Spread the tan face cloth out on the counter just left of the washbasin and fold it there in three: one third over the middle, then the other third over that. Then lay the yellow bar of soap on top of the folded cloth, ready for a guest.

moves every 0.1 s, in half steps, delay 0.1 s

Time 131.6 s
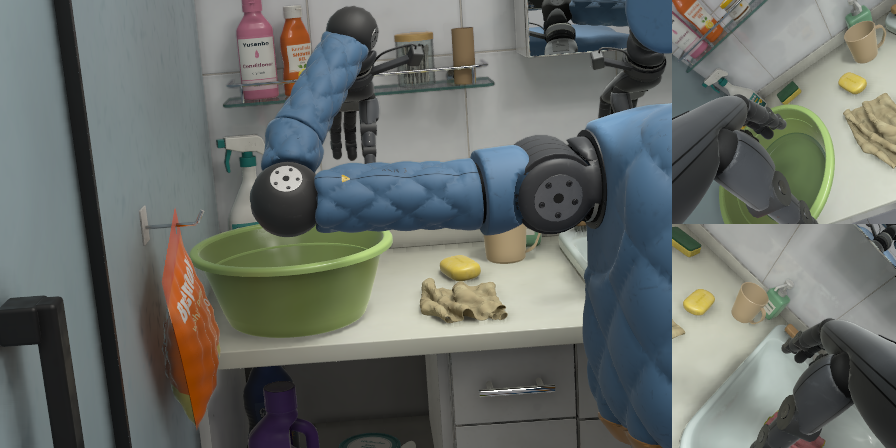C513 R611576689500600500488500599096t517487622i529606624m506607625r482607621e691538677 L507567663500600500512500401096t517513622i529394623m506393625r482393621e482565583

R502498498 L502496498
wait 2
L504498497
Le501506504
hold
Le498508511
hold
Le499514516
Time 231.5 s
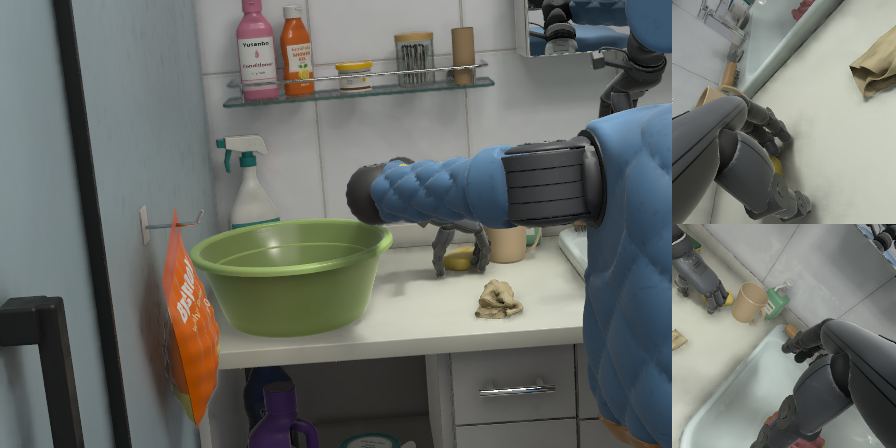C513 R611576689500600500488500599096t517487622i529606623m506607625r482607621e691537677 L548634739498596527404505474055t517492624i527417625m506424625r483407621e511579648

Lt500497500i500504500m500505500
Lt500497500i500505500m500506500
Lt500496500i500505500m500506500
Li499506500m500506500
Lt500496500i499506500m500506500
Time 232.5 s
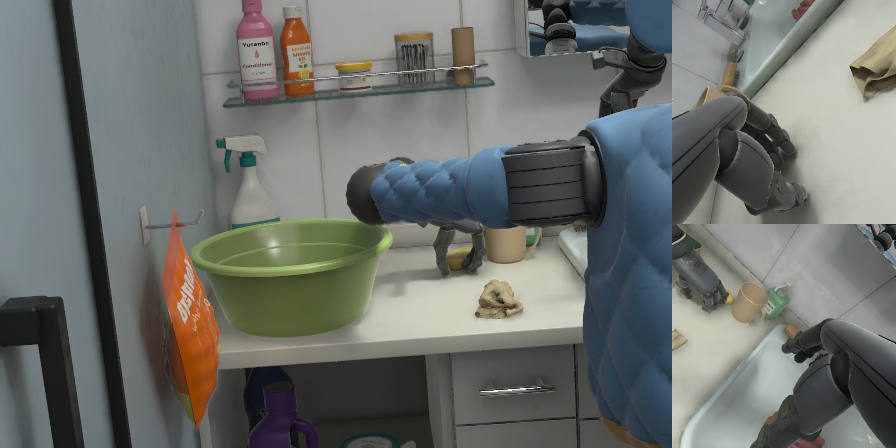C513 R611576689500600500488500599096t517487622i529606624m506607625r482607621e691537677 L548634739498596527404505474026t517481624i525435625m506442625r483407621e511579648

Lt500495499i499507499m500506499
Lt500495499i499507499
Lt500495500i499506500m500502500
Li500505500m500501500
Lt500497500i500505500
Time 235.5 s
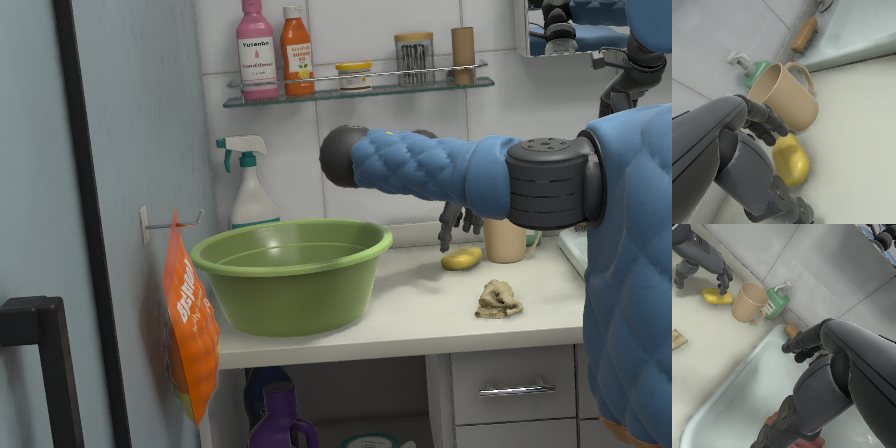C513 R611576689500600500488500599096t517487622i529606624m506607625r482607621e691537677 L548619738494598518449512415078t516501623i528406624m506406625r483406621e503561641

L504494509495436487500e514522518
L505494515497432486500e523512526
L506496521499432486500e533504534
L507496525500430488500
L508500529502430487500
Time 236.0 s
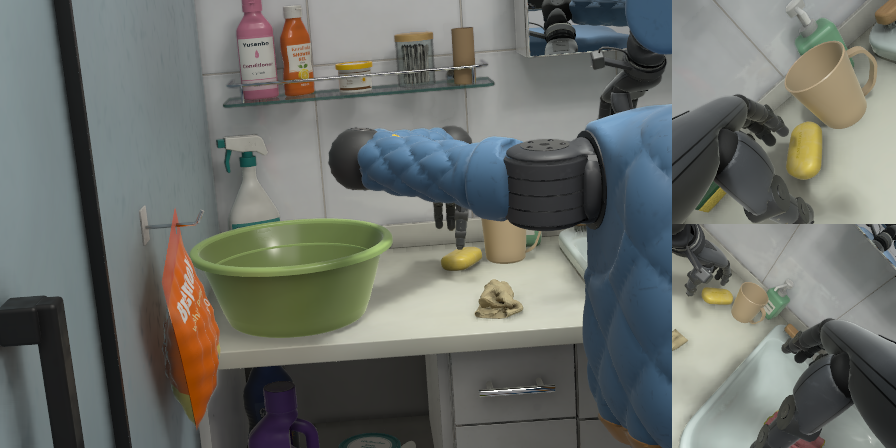C513 R611576689500600500488500599096t517487622i529606624m506607625r482607621e691538677 L549618742498599512508512401078t516501623i528406624m506406625r483406621e509564648

L510500531501432485500
L508502529501432485500
L508500529502434487500e574506547
L509502525500442490500e575504543
L507500517500454492500
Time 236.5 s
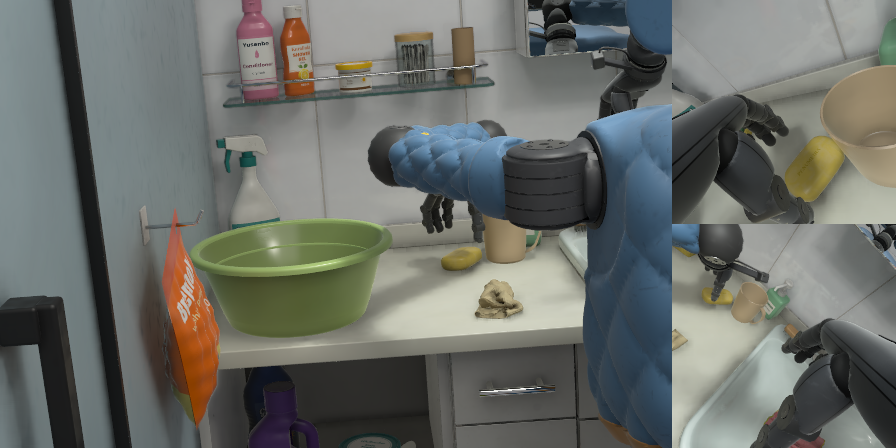C513 R611575689500600500488500599096t517487622i529606623m506607625r482607621e691537677 L551619751503599513567508426078t516501623i528406624m506406625r483406621e526566659

L503500507501476496500
hold
hold
hold
hold
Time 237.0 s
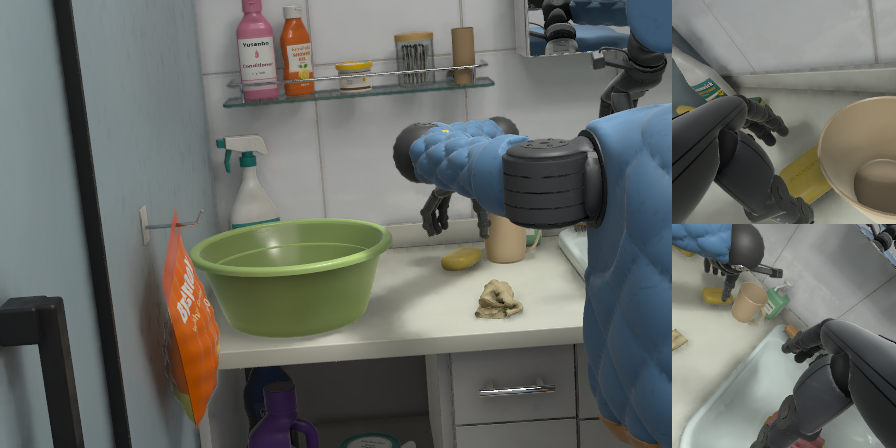C513 R611576689500600500488500599096t517487622i529606623m506607625r482607621e691537677 L551620753504599513578506437078t516501623i528406624m506406625r483406621e530567661

hold
L500496498
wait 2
L500516508498488498500
L499536516497480496500
L502548512497484496500
L501546504500490498500
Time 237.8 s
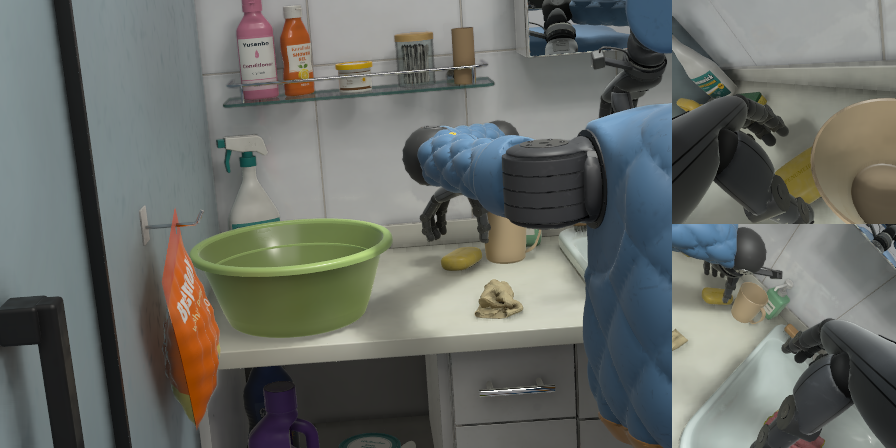C513 R611576689500600500488500599096t517487622i529606624m506607625r482607621e691537677 L551625755504599512583503444078t516501623i528406624m506406625r483406621e537571664

L500540500500496500500
L502532498
L502518498
L500504498
hold
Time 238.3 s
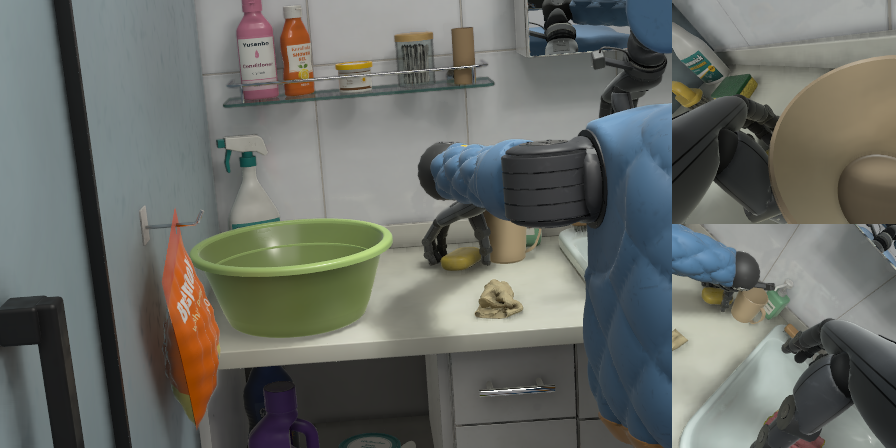C513 R611576689500600500488500599096t517487622i529606624m506607625r482607621e691537677 L551634756504599512584503447078t516501623i528406624m506406625r483406621e539575664

Lt500496500i500504500m500503500r500503500
Lt500491500i499510500m500508500r501508500
Lt500487500i499514500m500512500r501512500
Lt500488500i499513500m500512500r501512500
L501496496t500495500i500501500m500507500r501507500
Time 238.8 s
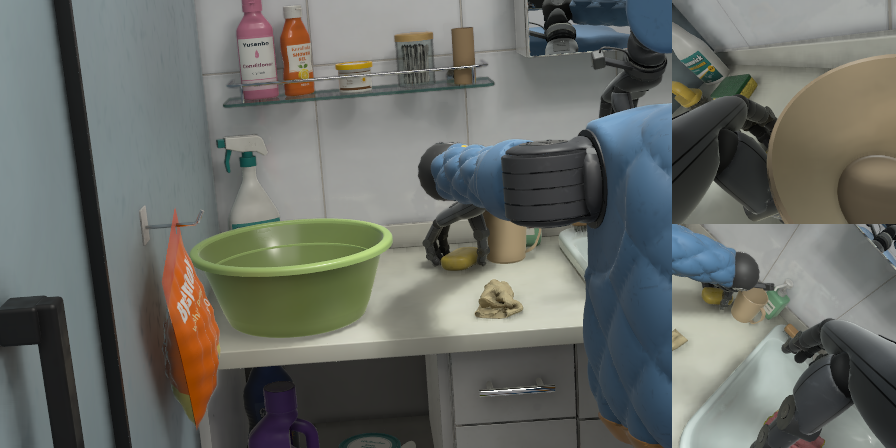C513 R611576689500600500488500599096t517487622i529606623m506607625r482607621e691537677 L551634756504599512584503446057t516491623i527418624m506417625r484418621e539575664

Li500501500m500498500
Lt501491500i500504500r500501500
Lt501487499i500507500m500500499
hold
Lt501486499i499510499m500504499
Lm500504500
hold
Lr500502500
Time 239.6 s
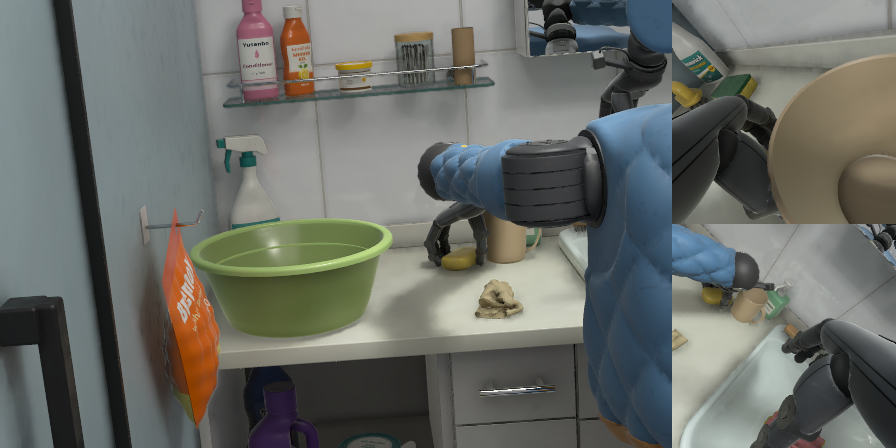C513 R611576689500600500488500599096t517487622i529606623m506607625r482607621e691537677 L551634756504599512584503446054t517489624i527418624m506418624r484419621e539575664

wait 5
L496480491
L492462481
L489446465500498500500e461466487
L490444449500494500500
L498456425500486500500
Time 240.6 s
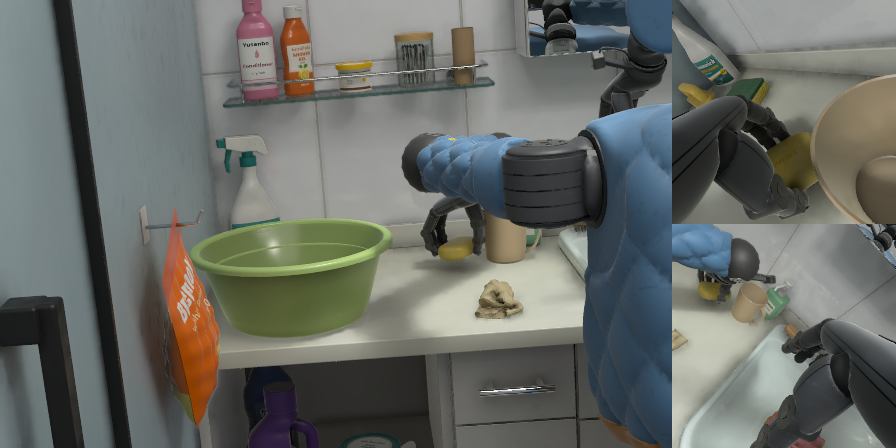C513 R611575689500600500488500599096t517487622i529606623m506607625r482607621e691537677 L549625749504599512585503448054t517489624i527418624m506418624r484419621e530569661

L509472407500480500500
L515482397500478500500e459490477
L519486397498478500500e470492483
L524492400498478500500e479498488
L528496401498478498500e486492490
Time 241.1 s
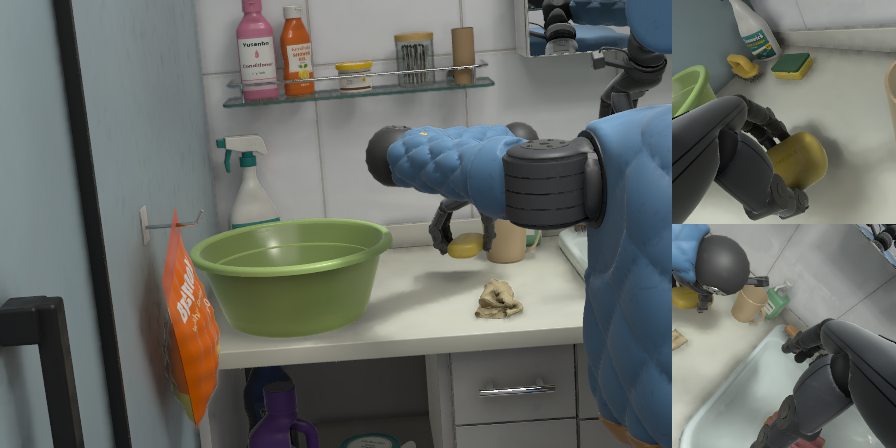C513 R611576689500600500488500599096t517487622i529606624m506607625r482607621e691538677 L553621721501599513594503467054t516489624i527418624m506418624r484419621e518566655

L531498405498480498500e495472495
L531500407498482500500e504456499
L530506411498484500500e511456502
L527510419498486500500e515464505
L520518443498490500500e516476507
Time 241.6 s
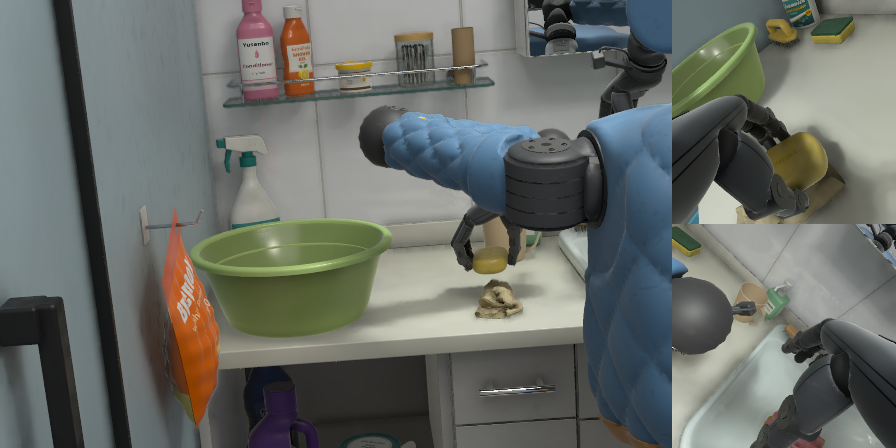C513 R611576689500600500488500599096t517487622i529606624m506607625r482607621e691538677 L560623698499599513598503482054t516489624i527418624m506418624r484419621e518556654

L512524467e518484509
L506516487e509490504
hold
hold
L502496498
L502498498
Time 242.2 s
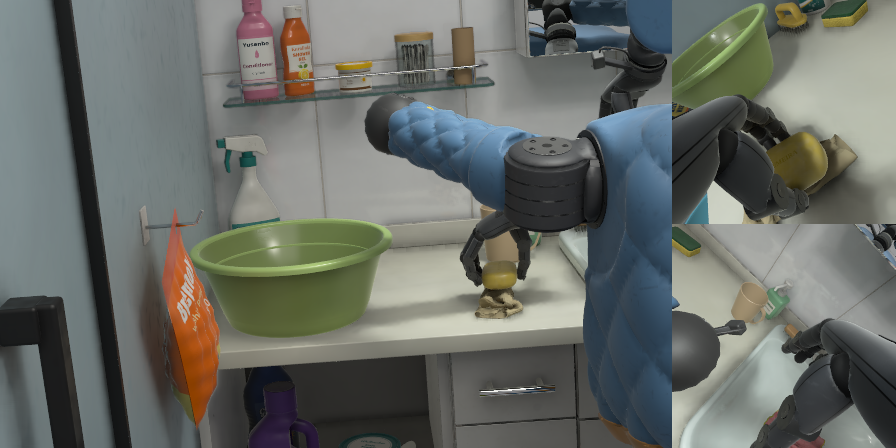C513 R611576689500600500488500599096t517487622i529606623m506607625r482607621e691538677 L560626696499599513598503483054t516489624i527418624m506418624r484419621e520554655

L502504498
L502512498
L501514496
L501514496
L502514498
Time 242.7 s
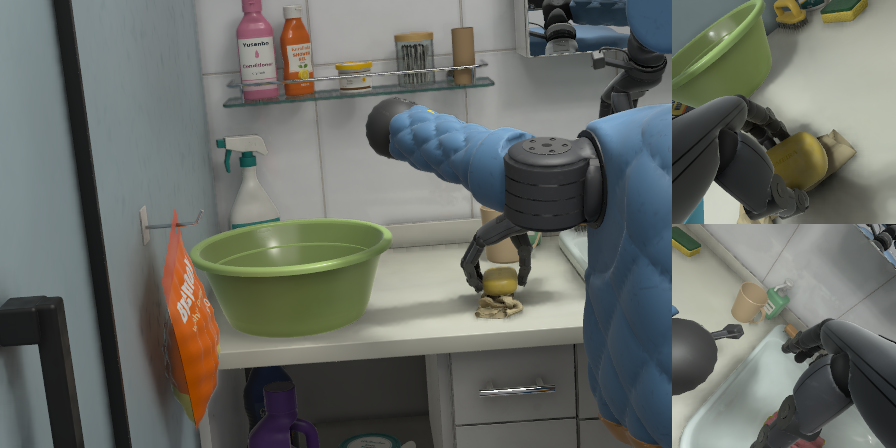C513 R611576689500600500488500599096t517487622i529606623m506607625r482607621e691538677 L560629695499599512598503483054t516489624i527418624m506418624r484419621e520556655

L502512498
L502506498
hold
hold
Lt501490499i500507500m500502500
Lt500497500i500502500m500501500r500501500
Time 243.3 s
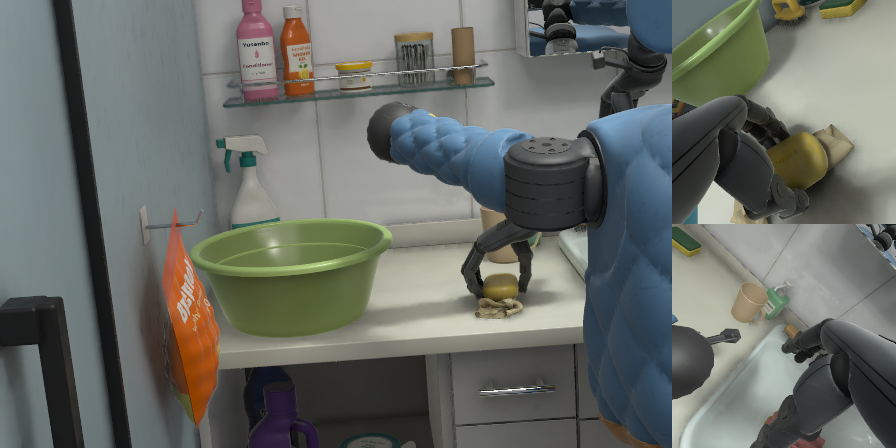C513 R611576689500600500488500599096t517487622i529606623m506607625r482607621e691538677 L560631695499599512598503483054t516489624i527418624m506418624r484419621e521557655

Lt500501500i500499500m500499500r500499500
Lt500501500i500499500r500498500
Lt500501500i500498500m500498500r500497500
Lt500502500i500498500m500497500r500497500
Lt500505500i501494500m500494500r499494500
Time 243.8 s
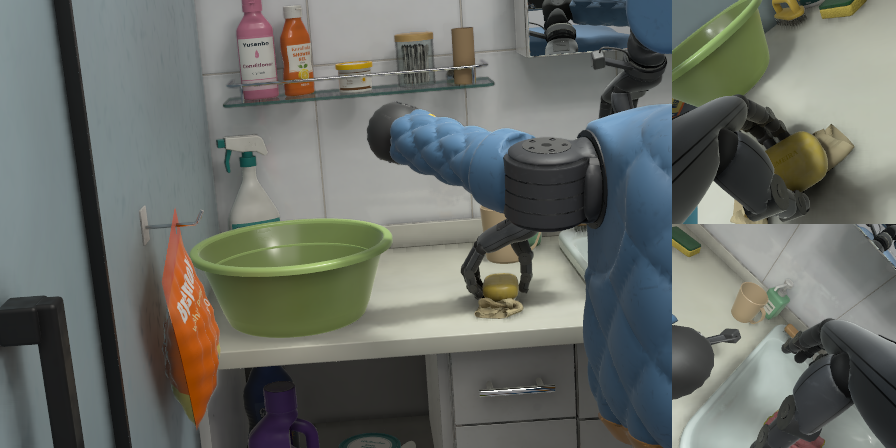C513 R611576689500600500488500599096t517487622i529606623m506607625r482607621e691538677 L560632695499599512598503483059t516491624i527416625m506416625r484417621e521557655

Lt500509500i501491500m500491500r499491500
Lt501507500i501493500
Lm500497500
hold
hold
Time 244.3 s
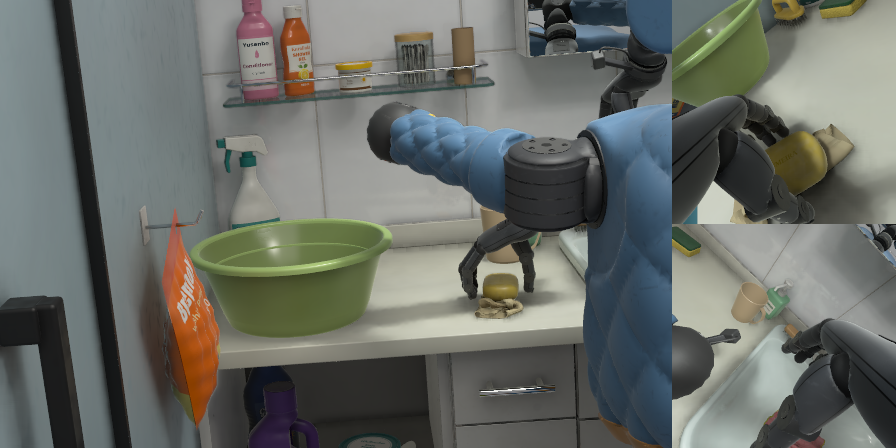C513 R611576689500600500488500599096t517487622i529606623m506607625r482607621e691538677 L560632695499599512598503483076t517500624i528407625m506407625r483407621e521558655

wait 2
L500494498
L500478498
L500460498
L497444496500502500500
L493434495500506500500e486460482
L478432492498516500500
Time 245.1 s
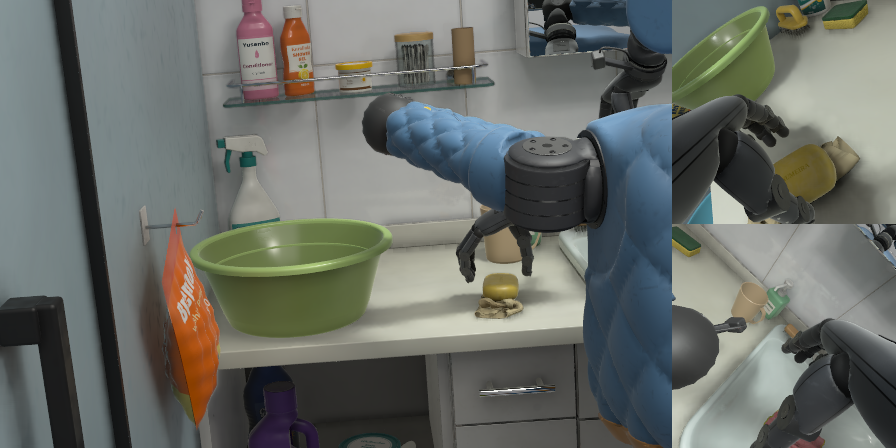C513 R611576689500600500488500599096t517487622i529606623m506607625r482607621e691538677 L559621695500599513598503481076t517500624i528407625m506407625r483407621e518551653

L463434487496526501500
L456436482496530501500
L456440484498530502500
L465452488498524502500
L476466490498516500500
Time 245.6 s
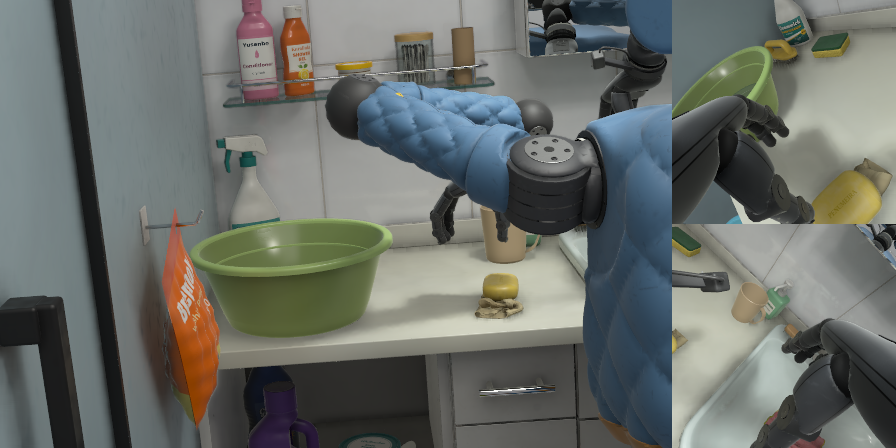C513 R611575689500600500488500599096t517487622i529606624m506607625r482607621e691538677 L549605692502599510590503457076t517500624i528407625m506407625r483407621e504544638

L489480494498508500500
L497492496
hold
L502498498500500500500
hold
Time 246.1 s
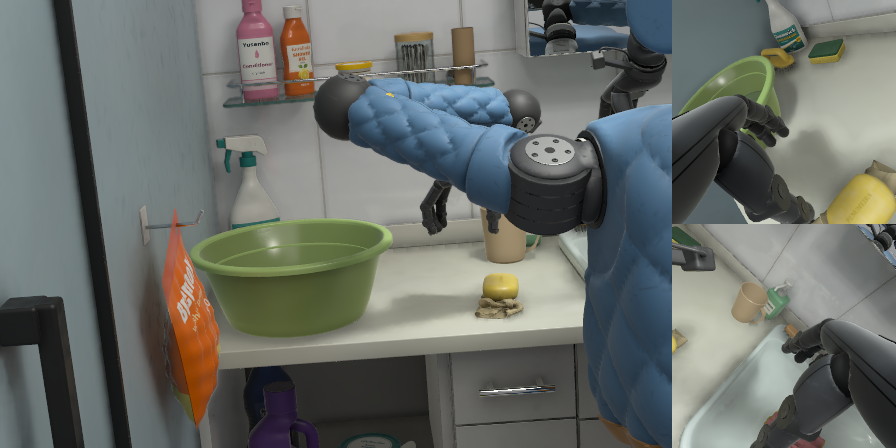C513 R611576689500600500488500599096t517487622i529606623m506607625r482607621e691538677 L547603691502600509588502453076t517500624i528407625m506407625r483407621e502544635

hold
hold
hold
hold
hold
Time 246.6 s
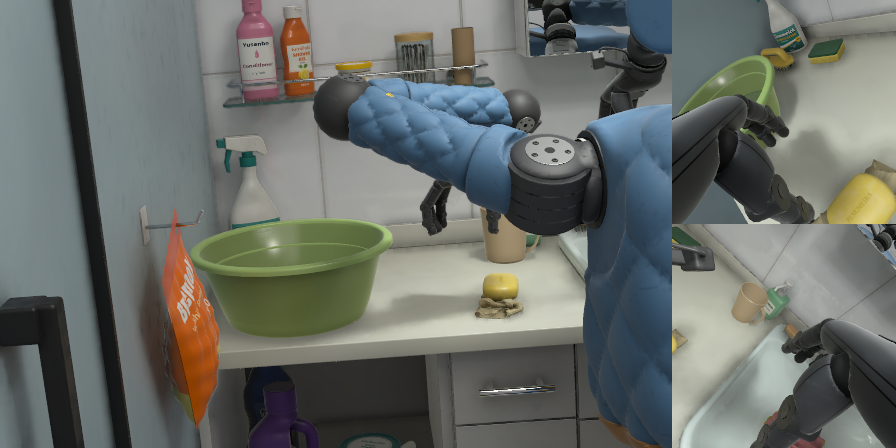C513 R611576689500600500488500599096t517487622i529606623m506607625r482607621e691538677 L547603691502600509588502453076t517500624i528407625m506407625r483407621e502544635

done
